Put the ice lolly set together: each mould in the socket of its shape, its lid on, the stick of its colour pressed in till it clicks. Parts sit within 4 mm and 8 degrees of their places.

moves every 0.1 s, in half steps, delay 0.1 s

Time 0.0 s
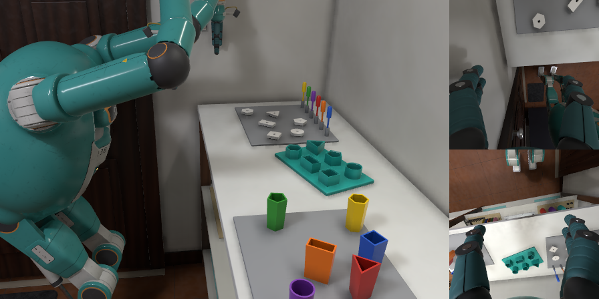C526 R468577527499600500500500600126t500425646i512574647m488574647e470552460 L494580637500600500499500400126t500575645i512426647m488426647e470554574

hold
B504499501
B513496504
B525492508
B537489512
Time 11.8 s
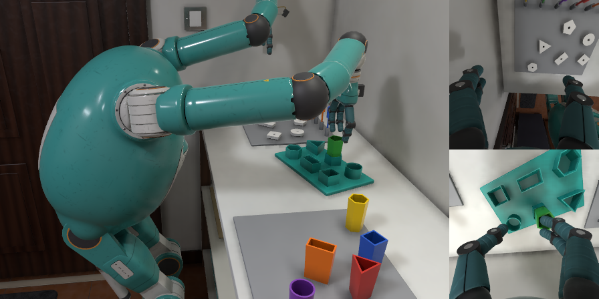C526 R580612505501600500493500600052t500465645i512534646m488534646e538565441 L539580638500600500512500401126t500575645i512426647m488426647e523554573

R490502402500510502500
R491502400500510502500e465494422
R491498400500510500500
R491498400500510500500
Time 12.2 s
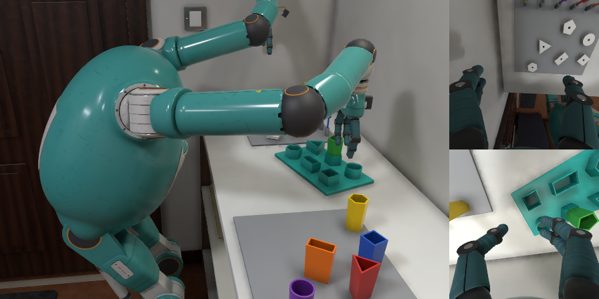C526 R578612483501600500501500600053t500464645i512534646m488534646e530564423 L539580638500600500513500401126t500575645i512426647m488426647e523554573

R491500400500508502500
R493498400500508502500
R492498402500510500500
R492498406500510500500
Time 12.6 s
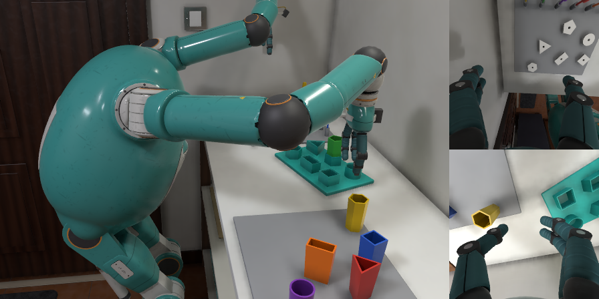C526 R576612461501600501508499600053t500464645i512534646m488534646e520564409 L539580638500600500513500401126t500575645i512426647m488426647e523554573

R491500414500508502500
R493512436500506502500
R497522465500504500500
R500518486
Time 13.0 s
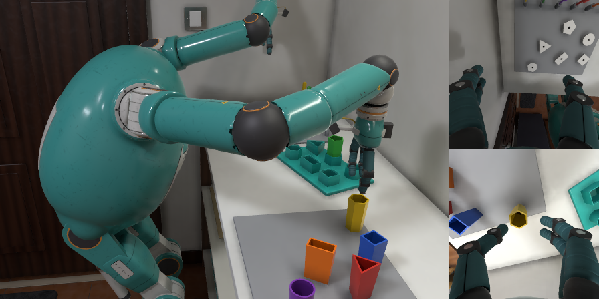C526 R574613445500600501514499599053t500464645i512534646m488534646e513564403 L539580638500600500513500401126t500575645i512426647m488426647e523554573

hold
hold
hold
hold
R500518502e500498502
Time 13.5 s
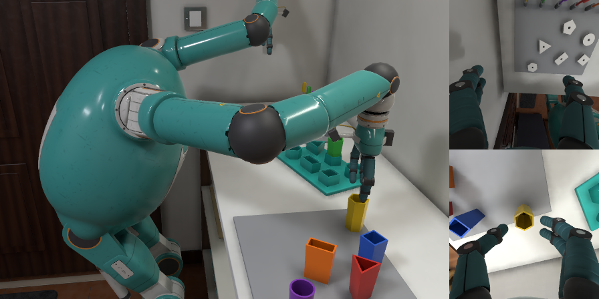C526 R574615444500600501514499599053t500464645i512534646m488534646e513565402 L539580638500600500513500401126t500575645i512426647m488426647e523554573

R500532502498500502500
R500534500
R502528500
R500524500
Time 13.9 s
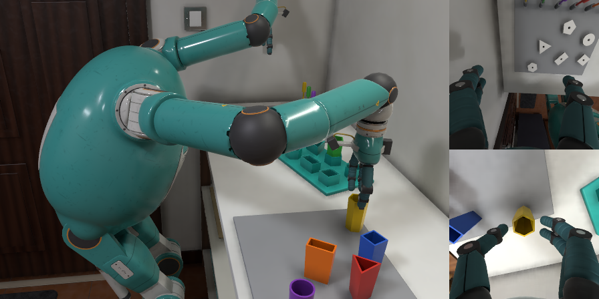C526 R574621444500600500514500599053t500464645i512534646m488534646e513566402 L539580638500600500512500401126t500575645i512426647m488426647e523554573

R500518500
R500510500
hold
hold
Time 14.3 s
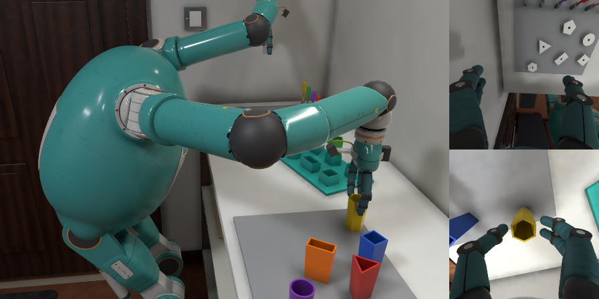C526 R574624444500600500514500599053t500464645i512534646m488534646e513567402 L539580638500600500513500401126t500575645i512426647m488426647e523554573

hold
Rt500505500i500495500m500495500
hold
Rt500505500i500495500m500495500
Rt500505500i500495500m500495500
Rt500505500i500495500m500495500
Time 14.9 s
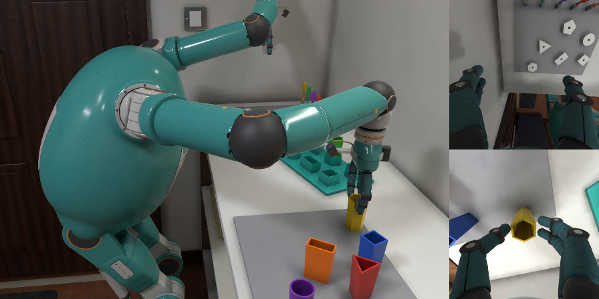C526 R574624444500600500514500599043t500470645i512529646m488529647e513567402 L539580638500600500513500401126t500575645i512426647m488426647e523554573

Rt500505500i500495500m500495500
Rt500505500i500495500m500495500
Rt500502500i500499500m500499500
Rt500506498i500496499m500496499
Rt500511497i500493498m500493498
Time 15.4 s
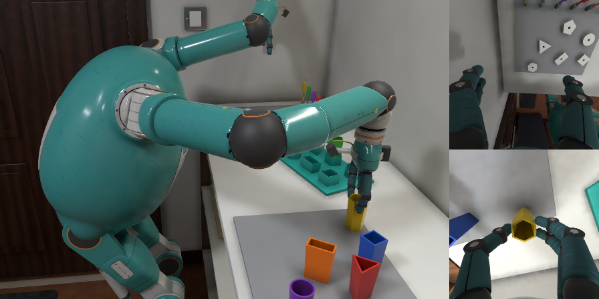C526 R574624444500600500514500599036t500473646i512526647m488526647e513567402 L539580638500600500513500401126t500575645i512426647m488426647e523554573

R500486502t500512496i500491497m500491497
R499460506t500513496i500490497m500490497
R494446525
R486450556
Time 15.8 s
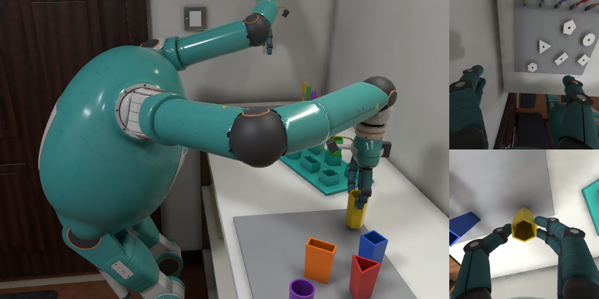C526 R574618445500600500514500599033t500474645i512525646m488525646e514565403 L539580638500600500512500401126t500575645i512426647m488426647e523554573

R480466582
R478482594500498500500e535492534
R477494600e537494540
R475496599500498500500e540496546
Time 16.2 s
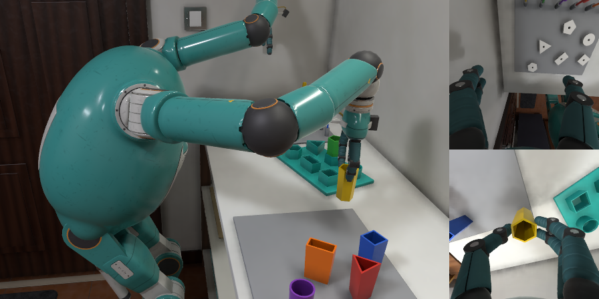C526 R570612464500600500513500599033t500474645i512525646m488525646e521563411 L539580638500600500513500401126t500575645i512426647m488426647e523554573

R475496597
R477496598
R477496600502498500500
R475496601
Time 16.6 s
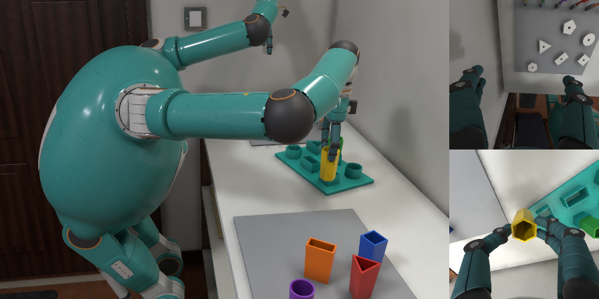C526 R565611485500600499512501599033t500474645i512525646m488525646e530564423 L539580638500600500513500401126t500575645i512426647m488426647e523554573

R475494599500498500500e534492570
R477494600500498500500e531490575
R477496600502498500500e529496579
R475496599502498500500e523496578
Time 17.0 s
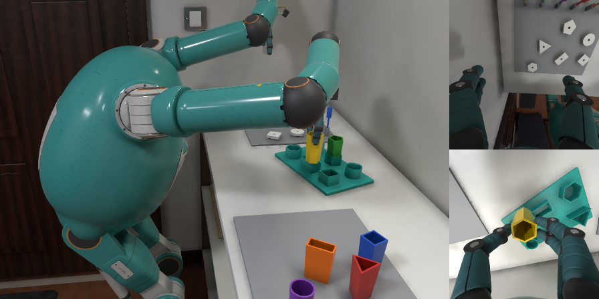C526 R559610508500600500511500599033t500474645i512525646m488525646e537562440 L539580638500600500512500401126t500575645i512426647m488426647e523554573

R475494597
R478496594500498498500
R483506576
R489518547
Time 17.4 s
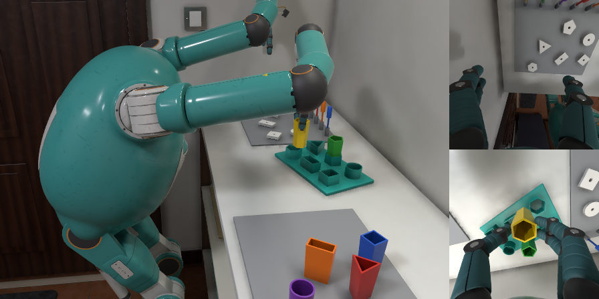C526 R554609528500600500509500600033t500474645i512525646m488525646e540562458 L539580638500600500513500401126t500575645i512426647m488426647e523554573

R495520521
R497510508
hold
R500500500
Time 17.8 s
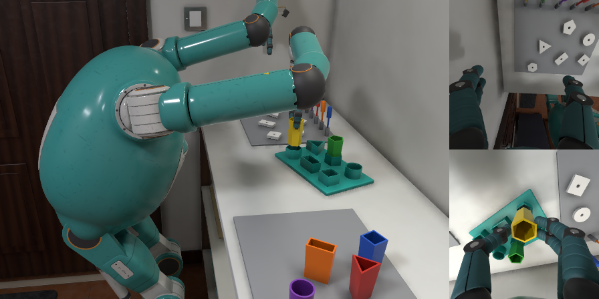C526 R553612533501600500509500600033t500474645i512525646m488525646e541563460 L539580638500600500512500401126t500575645i512426647m488426647e523554573

hold
hold
R502510500500498502500
R502522502500496502500
R502528502
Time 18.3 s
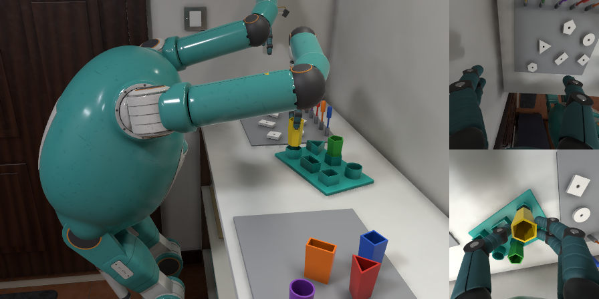C526 R553614533500600500508500600033t500474645i512525646m488525646e541564460 L539580638500600500513500401126t500575645i512426647m488426647e523554573

R500530502502496500500
R500530500
R500528498
R500524500e500502498
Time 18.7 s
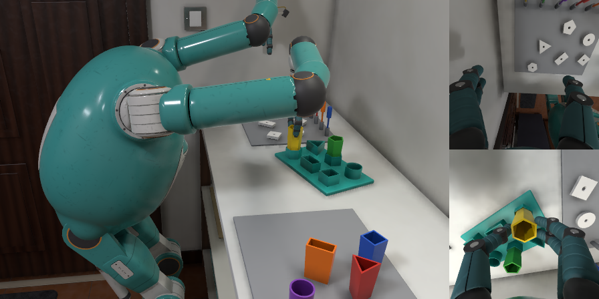C526 R554620533499600501506499600033t500474645i512525646m488525646e542568460 L539580638500600500513500401126t500575645i512426647m488426647e523554573

R500518502e500502500
R500508500
hold
hold
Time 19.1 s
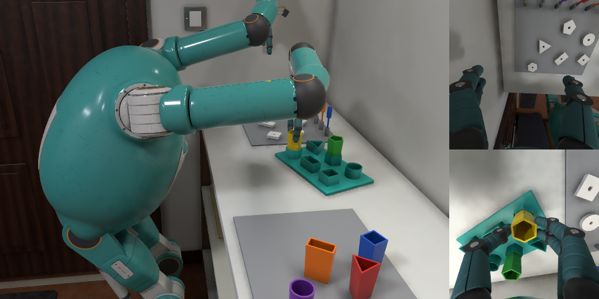C526 R553623533500600501506499600033t500475645i512525646m488525646e542568459 L539580638500600500513500401126t500575645i512426647m488426647e523554573

hold
Rt500509498i500493499m500493499
R500502500t500503499i500498499m500498499
Rt500499500i500501500m500501500
R500500500t500498500i500502500m500502500
Rt500497500i500503500m500503500
R500492500t500496500i500504500m500504500
R500462498i500503500
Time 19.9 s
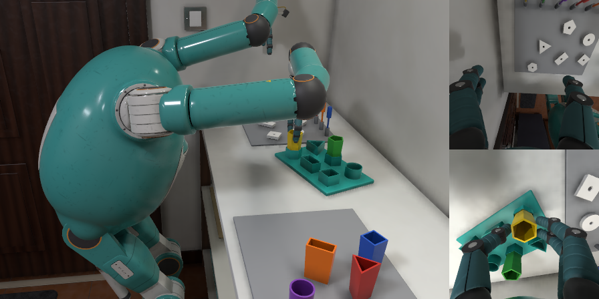C526 R553623533499600501506499600041t500471645i512528646m488528646e542568460 L539580638500600500512500401126t500575645i512426647m488426647e523554573

R499436490500502500500
R496448457500506500500i500501500
R494474418498508500500m500501500
R495492398500510500500e482492404
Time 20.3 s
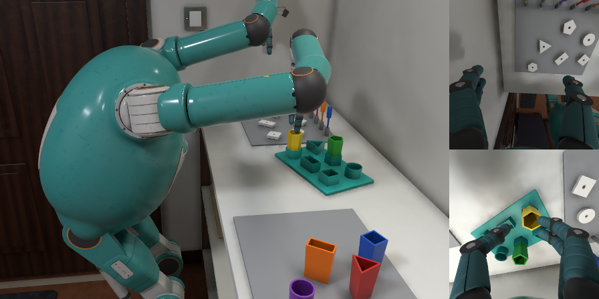C526 R553612524500600501510499600044t500469645i512530646m488530646e540563451 L539580638500600500513500401126t500575645i512426647m488426647e523554573

R493500394500510502500e475494399
R493502394498510502500
R493500396498510500500
R493500396500510500500
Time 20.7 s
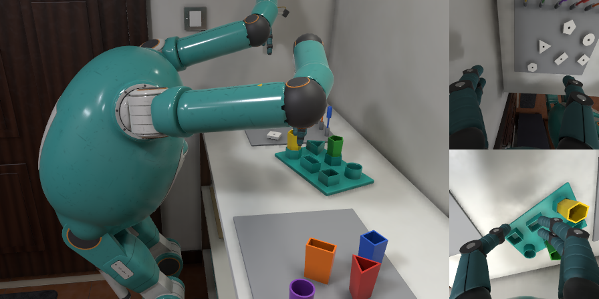C526 R551612501500600501517499598045t500469645i512530646m488531646e533563429 L539580638500600500513500401126t500575645i512426647m488426647e523554573

R493500394500510502500
R495500394500510502500
R495500396498510500500e433486423
R493500396498510500500
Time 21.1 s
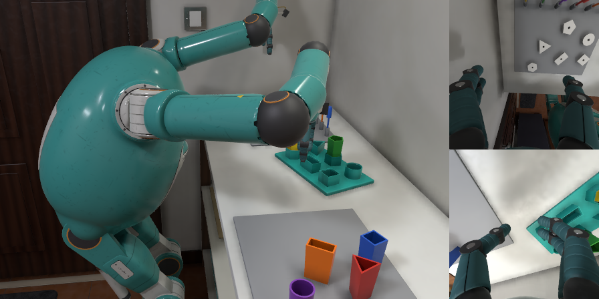C526 R550612478500600501525499597045t500469645i512530646m488531646e520562410 L539580638500600500513500401126t500575645i512426647m488426647e523554573

R493498396500508502500
R493498396500508502500
R493500396498510500500
R493500396498510500500
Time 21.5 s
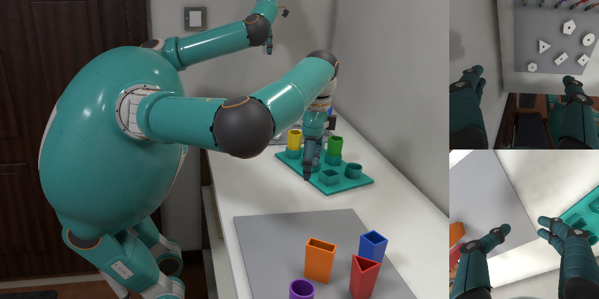C526 R548612454500600500532500595045t500469645i512530646m488531646e502560396 L539580638500600500512500401126t500575645i512426647m488426647e523554573

R493498396500510500500
R493498396500510500500
R495500396498510500500
R495500396498510500500
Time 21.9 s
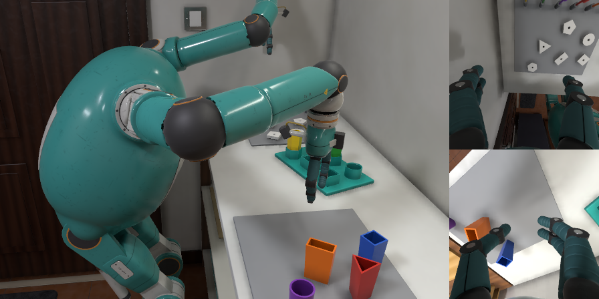C526 R547612432500600500539500592045t500469645i512530646m488531646e485557389 L539580638500600500513500401126t500575645i512426647m488426647e523554573

R493500394500510500500
R493500398500510500500
R493500408498508500500
R496512433498506502500
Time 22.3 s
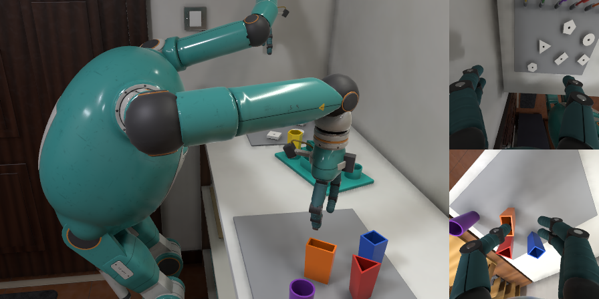C526 R545612409500600500545500589045t500469645i512530646m488531646e474554388 L539580638500600500513500401126t500575645i512426647m488426647e523554573

R500524462
R500518484498502500500
hold
hold
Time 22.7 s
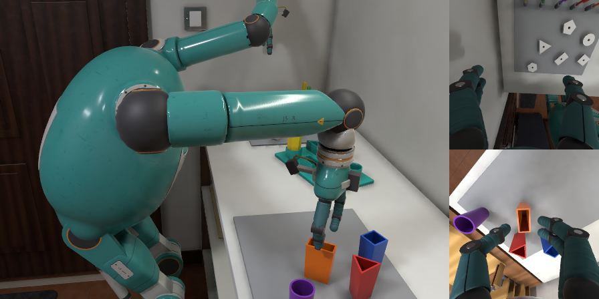C526 R545615404500600499547501588045t500469645i512530646m488531646e472553388 L539580638500600500513500401126t500575645i512426647m488426647e523554573

hold
hold
R500516500502500500500
R498530502
R498532502
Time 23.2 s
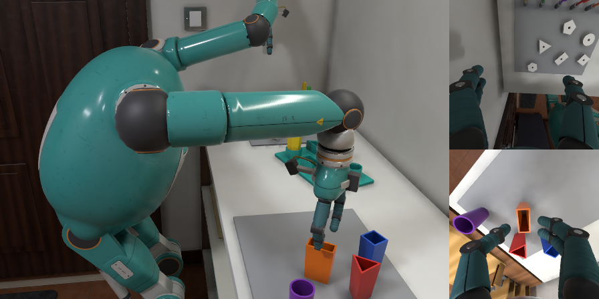C526 R545617404499600500547500588045t500469645i512530646m488531646e472553388 L539580638500600500513500401126t500575645i512426647m488426647e523554573

R500526500500500498500
R500522500
R500516500
R500508500
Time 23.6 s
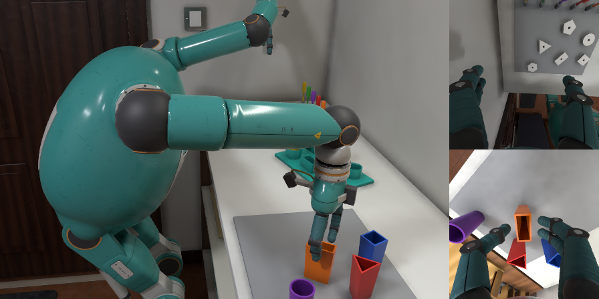C526 R545623404500600500547500588045t500469645i512530646m488531646e472553388 L539580638500600500512500401126t500575645i512426647m488426647e523554573

hold
hold
Rt500504500i500496500m500496500
Rt500505500i500495500m500495500
Rt500505500
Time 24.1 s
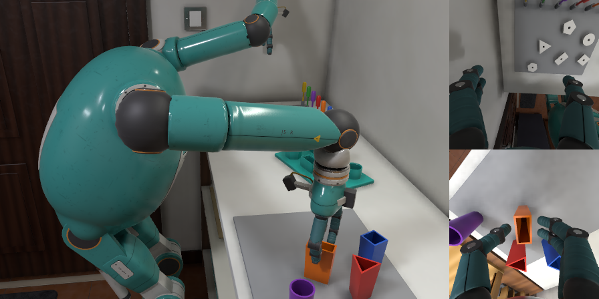C526 R545623404500600500547500588039t500472645i512527646m488528646e472553388 L539580638500600500513500401126t500575645i512426647m488426647e523554573

Rt500505500i500496500m500495500
Rt500505500i500496500m500496500
Rt500505500i500496500m500496500
Rt500505500i500496500m500496500
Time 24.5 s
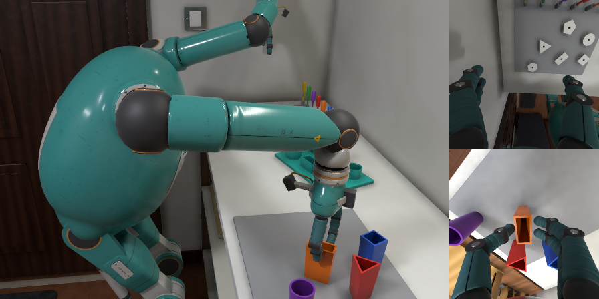C526 R545623404500600500547500588028t500478645i512523646m488523646e472553388 L539580638500600500513500401126t500575645i512426647m488426647e523554573

Rt500505500i500496500m500496500
Rt500505500i500496500m500496500
Rt500501500i500501500m500501500
Rt500504498i500497499m500497499
Rt500509497i500493498m500493498
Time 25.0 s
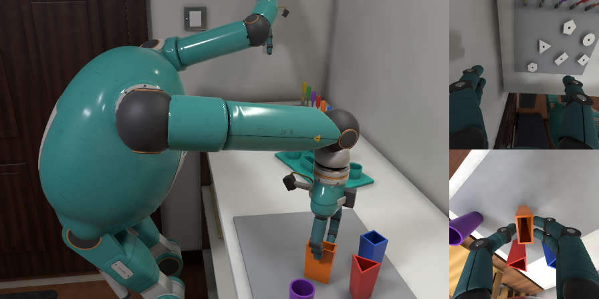C526 R545623404500600500547500588023t500481646i512521647m488521647e472553388 L539580638500600500513500401126t500575645i512426647m488426647e523554573

R502498502t500512495i500490497m500490497
R502480512500502500500t500511496
R505464531500506500500t500511496
R509470562500510500500
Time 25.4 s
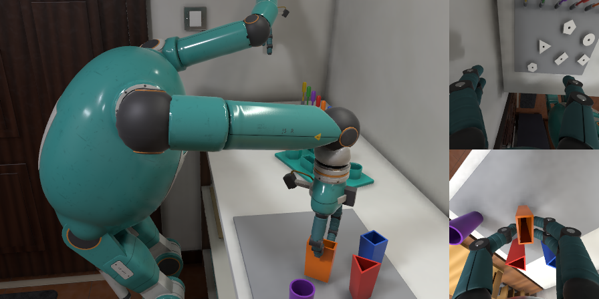C526 R545620406500600500548500588021t500482645i512520646m488520646e473553388 L539580638500600500512500401126t500575645i512426647m488426647e523554573

R513484591500516502500
R517490604500518502500
R519490606500518500500
R517490606500518500500e572516519
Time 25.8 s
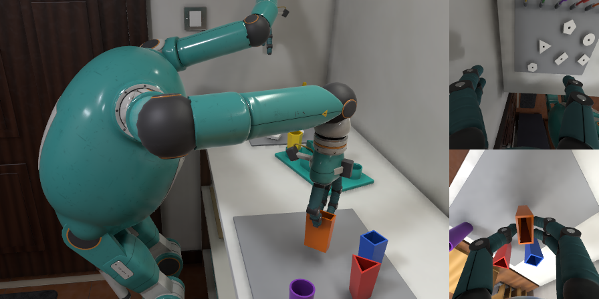C526 R548617426500600500558500582021t500482645i512520646m488520646e485557389 L539580638500600500513500401126t500575645i512426647m488426647e523554573

R517490606500518500500
R517490606502518500500
R517494604502518500500
R517490606500518500500
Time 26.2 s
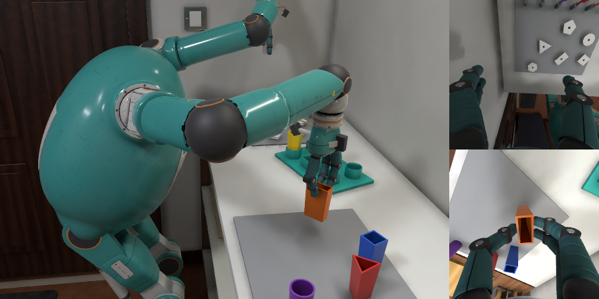C526 R552615449500600500568500573021t500482645i512520646m488520646e503561396 L539580638500600500513500401126t500575645i512426647m488426647e523554573

R517490606500518500500
R517490606502518500500e575504564
R517490606502518500500e572498571
R517490606500518498500e569498579
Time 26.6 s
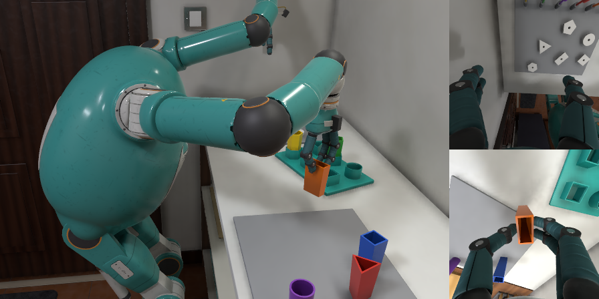C526 R556613472499600500577500563021t500482645i512520646m488520646e520562410 L539580638500600500513500401126t500575645i512426647m488426647e523554573

R517492604500516498500e563500582
R517492606500516500500e556500585
R517490606502518500500e549496590
R517490602502518500500
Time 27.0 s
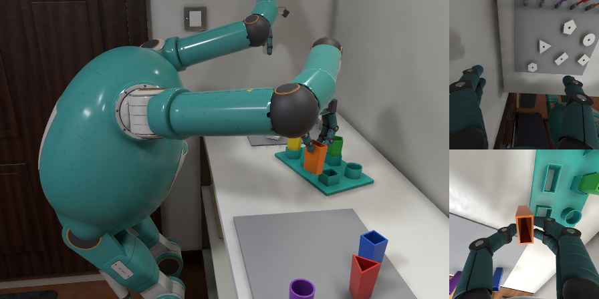C526 R560610496500600500585500553021t500482645i512520646m488520646e533562430 L539580638500600500512500401126t500575645i512426647m488426647e523554573

R515496591500516500500
R510506568500512498500
R506520541
R504516517
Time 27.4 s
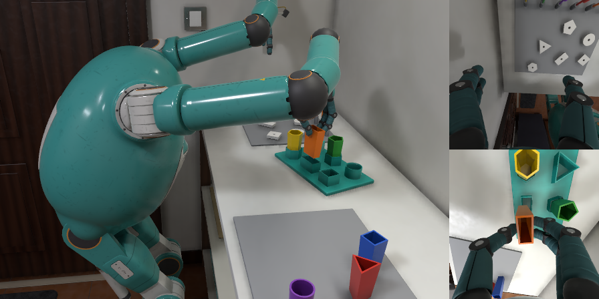C526 R563611513500600500590500543021t500482645i512520646m488520646e538562444 L539580638500600500513500401126t500575645i512426647m488426647e523554573

R502506502
R500500498500502500500
hold
hold
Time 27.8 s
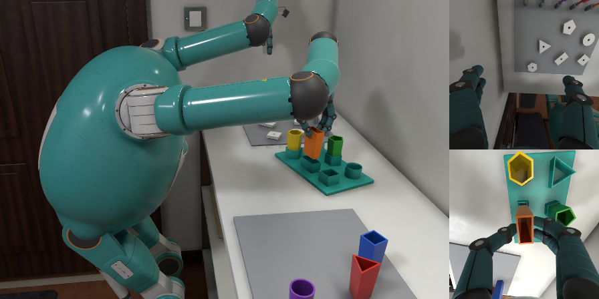C526 R563613514500600500590500543021t500482645i512520646m488520646e539563444 L539580638500600500512500401126t500575645i512426647m488426647e523554573

R496510499502500498500
R494520499503500494500
R496526499501502494500
R498528500501502494500
